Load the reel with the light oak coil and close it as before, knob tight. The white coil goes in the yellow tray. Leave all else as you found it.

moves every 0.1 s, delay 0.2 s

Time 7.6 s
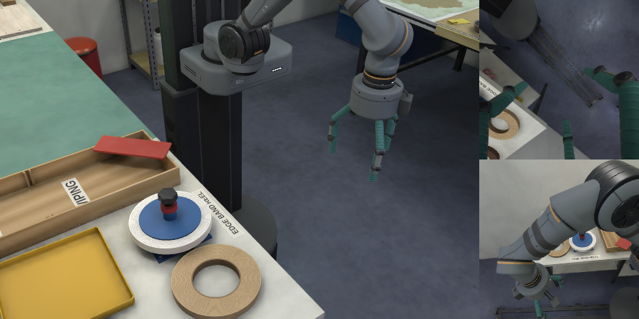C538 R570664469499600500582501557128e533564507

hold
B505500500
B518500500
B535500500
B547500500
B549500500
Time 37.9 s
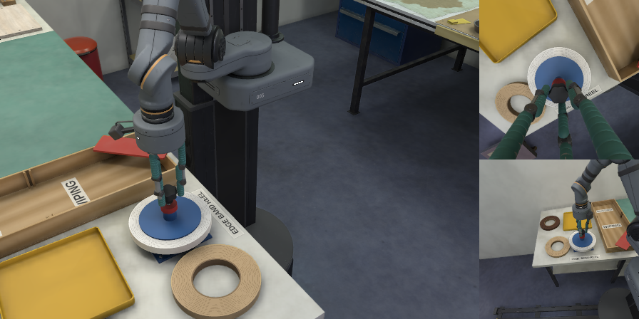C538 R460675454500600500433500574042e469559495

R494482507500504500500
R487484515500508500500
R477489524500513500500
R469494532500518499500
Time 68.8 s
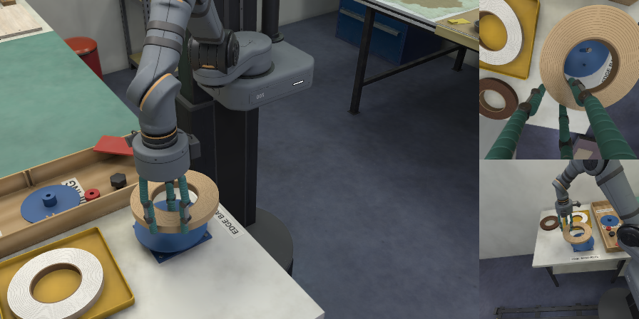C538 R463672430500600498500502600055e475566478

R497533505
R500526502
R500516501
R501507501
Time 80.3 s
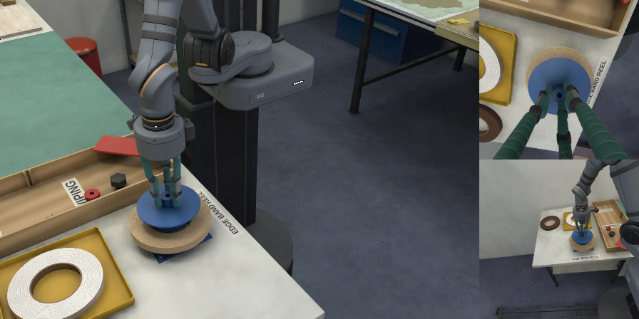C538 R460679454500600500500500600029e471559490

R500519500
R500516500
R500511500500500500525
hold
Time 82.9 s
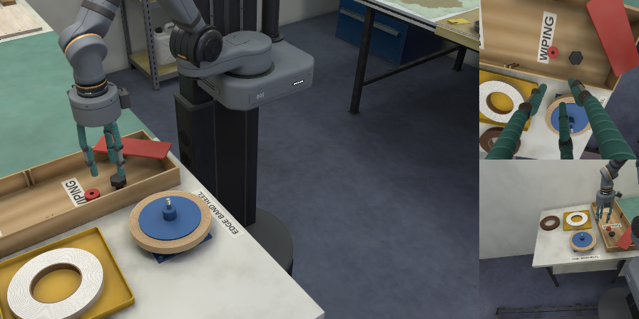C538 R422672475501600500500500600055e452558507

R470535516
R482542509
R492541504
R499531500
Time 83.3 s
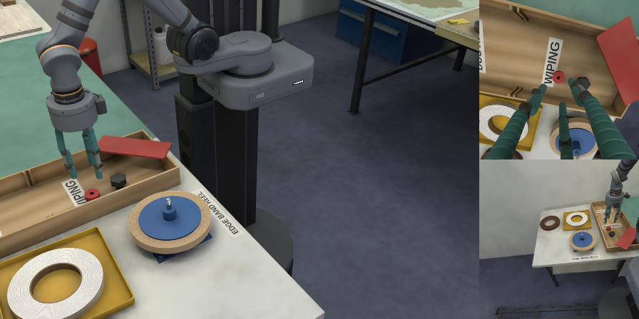C538 R407683483501600500500500600055e438564508

R501519500
R501509499
hold
hold
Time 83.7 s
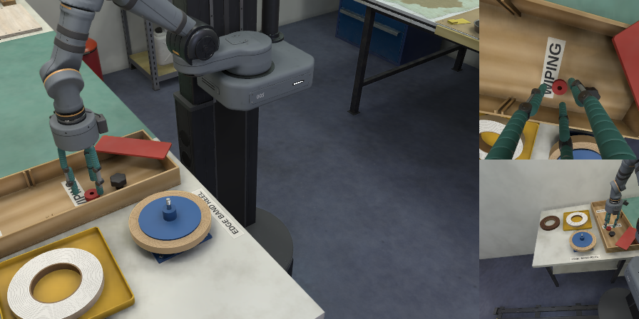C538 R406695483501600500500500600055e431571504

R500499500
hold
hold
R500506500
R500512501
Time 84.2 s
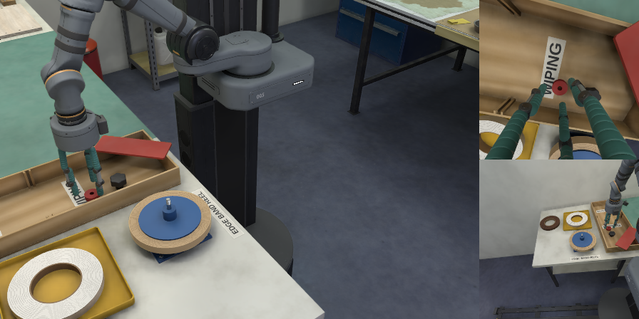C538 R406695483500600500500500600055e431572503

R500513500
R500511500500500501467
R500507500
R501504500500500500500
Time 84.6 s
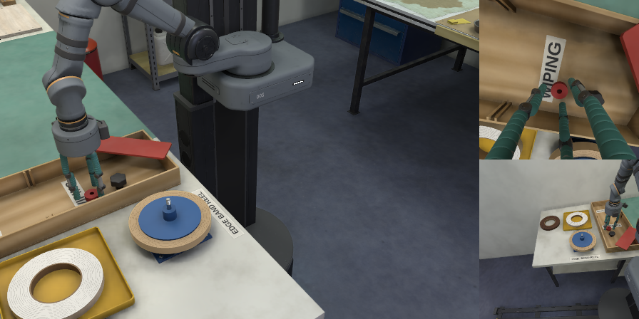C538 R406699484501600500500500600055e429574502

hold
hold
hold
R500494500
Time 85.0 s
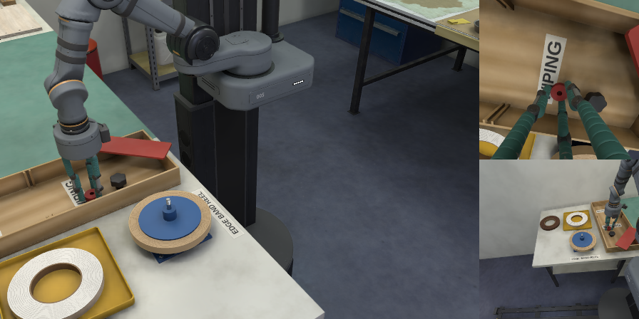C538 R407701483500600500500500600036e429575501

R500486501
R500473501
R501462500
R503454499
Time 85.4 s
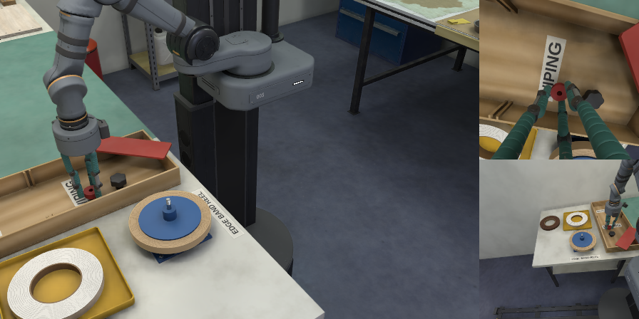C538 R407697484500600500500500600035e430573502

R507452496
R518456490
R530464484
R540479478
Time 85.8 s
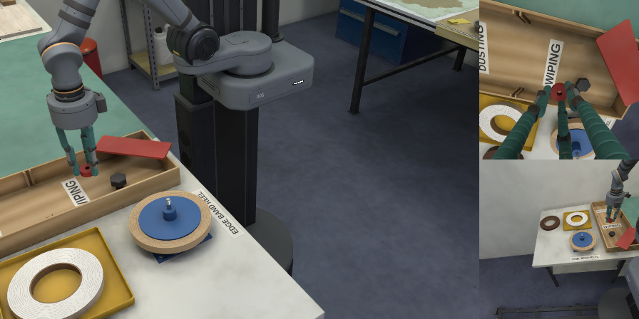C538 R408677482499600500500500600035e439563509

R545491475
R546497474500500499500
R547499474
R547500475
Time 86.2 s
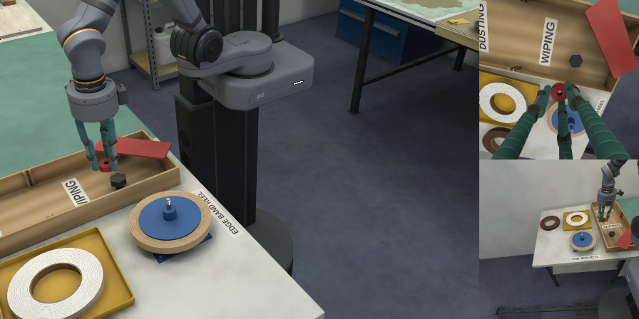C538 R425669473499600500500500600035e453557508

R547500475
R545502476
R543503477
R535505481e514503487
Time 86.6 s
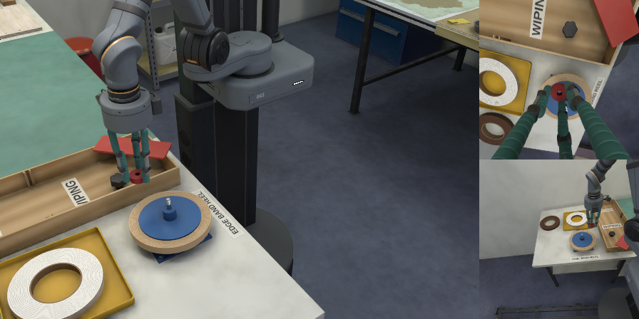C538 R445669462500600500500500600035e464556502

R526508486
R516510492
R508510495
R504507498
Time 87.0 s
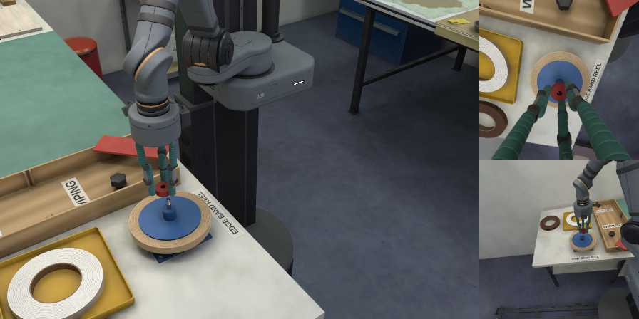C538 R459672455499600500500500600035e472557496

hold
hold
hold
hold
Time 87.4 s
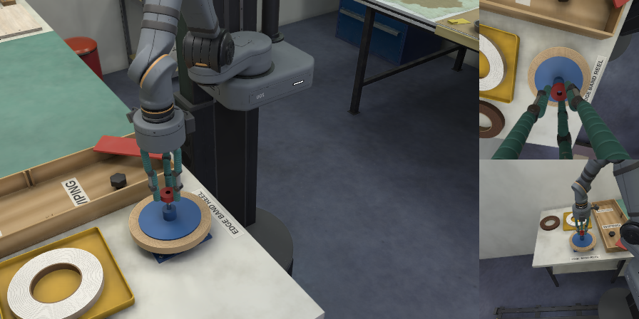C538 R460674454500600500500500600035e472558493

hold
R499500499
hold
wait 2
R499501500
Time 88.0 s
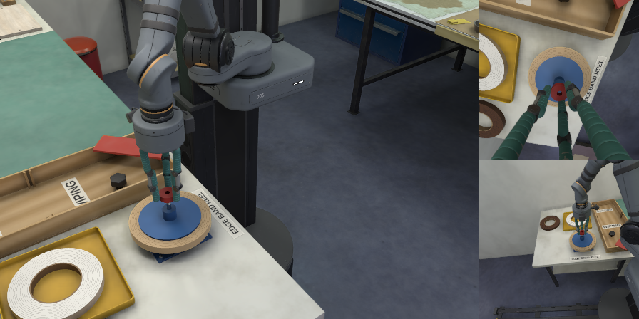C538 R460674454500600500500500600034e472558493

R499502500
R499505499
R500507500
R500509500
R500511500
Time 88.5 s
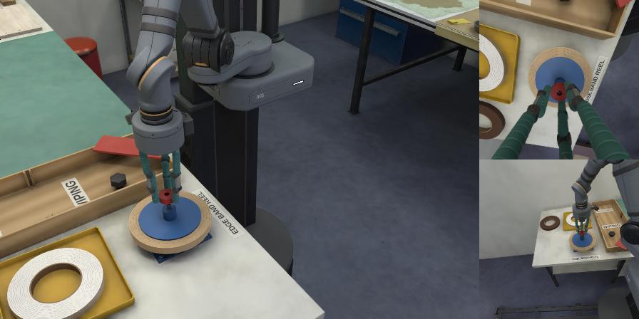C538 R460676454500600500500500600035e472558492

R500510500
R500508500
R500506500
hold
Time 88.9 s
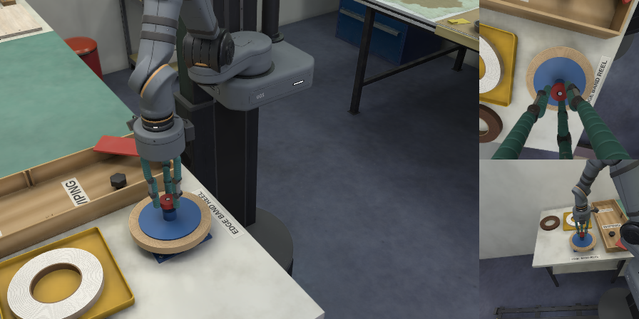C538 R460679454500600500500500600035e471560490

hold
R501505499
R501504498
R502504498
R501504498
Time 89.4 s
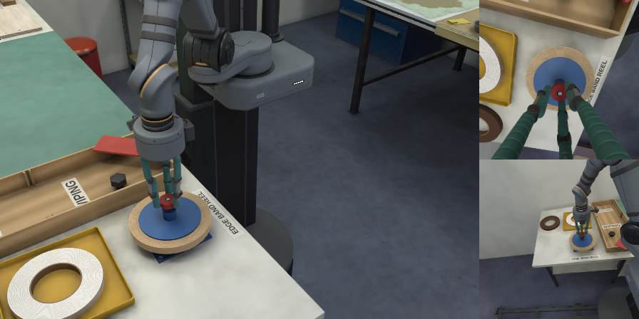C538 R460679454500600500500500600035e471560489

R500505499
R499506500
hold
hold
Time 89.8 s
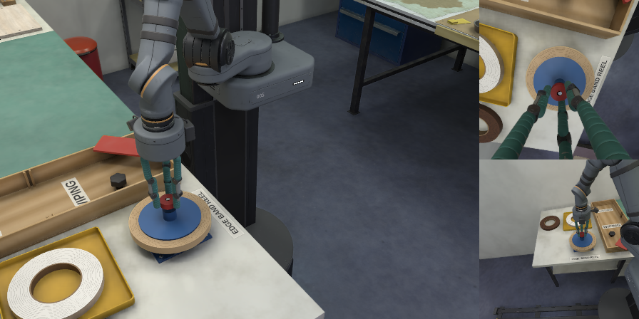C538 R460679454500600500500500600034e471560489

R499505502
R498504503
R498504504
R498504502
R500504499
